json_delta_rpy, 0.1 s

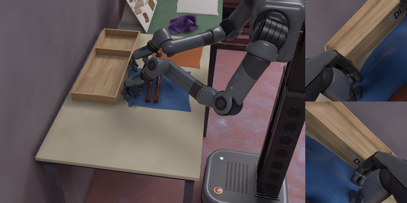R 620 -77 15, 5 -5 -100, 100 6 4, 17, tips 17 32 121, 25 65 123, 6 67 124, -14 66 121. L 598 133 14, 5 6 -100, -100 5 -4, 10, tips 18 -37 120, 25 -61 123, 6 -65 123, -14 -64 121. Base. Camera 227 1426 1120, 16 -75 -65, -98 -21 0

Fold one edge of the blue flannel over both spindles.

{"right": {"position": {"x": 1.1, "y": 0.2, "z": 0.3}, "rotation": {"roll": 0.1, "pitch": -0.1, "yaw": 0.1}, "grip": 0.06, "thumb": {"thumb_x": 0.1, "thumb_y": 1.5, "thumb_z": -0.8}, "index": {"index_x": -0.1, "index_y": -1.2, "index_z": -0.4}, "middle": {"middle_x": 0.0, "middle_y": -1.2, "middle_z": -0.5}, "ring": {"ring_x": 0.0, "ring_y": -1.0, "ring_z": 0.0}}, "left": {"position": {"x": 1.3, "y": -0.1, "z": 0.4}, "rotation": {"roll": 0.0, "pitch": -0.3, "yaw": 0.0}, "grip": 0.03, "thumb": {"thumb_x": 0.0, "thumb_y": -1.2, "thumb_z": -0.1}, "index": {"index_x": -0.1, "index_y": 1.4, "index_z": -0.1}, "middle": {"middle_x": 0.0, "middle_y": 1.2, "middle_z": 0.1}, "ring": {"ring_x": 0.1, "ring_y": 1.1, "ring_z": 0.0}}}
